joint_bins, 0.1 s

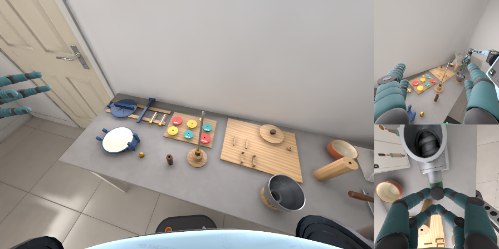R joints 78 117 -92 75 -83 78 -12, 178 -722 986, -1 -3 -100, -87 49 -1, 19, tips 19 -16 129, 19 19 130, -19 3 130, -19 -6 130. L joints 3 50 37 100 -48 91 -128, 412 346 1231, 34 -94 -7, -90 -34 26, 112, tips 19 66 131, 19 -66 131, -19 -66 131, -19 66 131. Torso joints 752. Base. Camera 126 -6 1444, 61 -4 -79, -7 -100 0

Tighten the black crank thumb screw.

125 126 129 126 129 127 151 10 127 128 128 129 128 127 128 128 128 128 128 128 128 128 128 128 128 128 128 255 128 128 128 128 128 128 128 128 128 128 128 128 128 128 128 128
